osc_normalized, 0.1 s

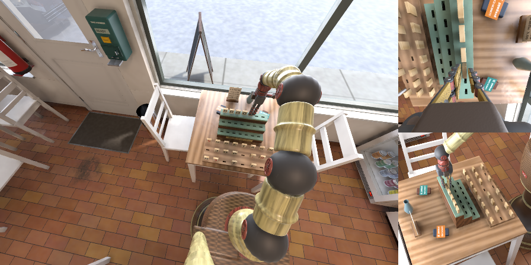R 754 -51 939, -1 0 -100, 100 0 -1, 19. Base. Camera 48 203 1757, 50 9 -86, 18 -98 0

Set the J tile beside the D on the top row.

[-0.004, 0.000, 0.014, 0.000, 0.000, 0.000, 0.61, 0.000, 0.000, 0.000]
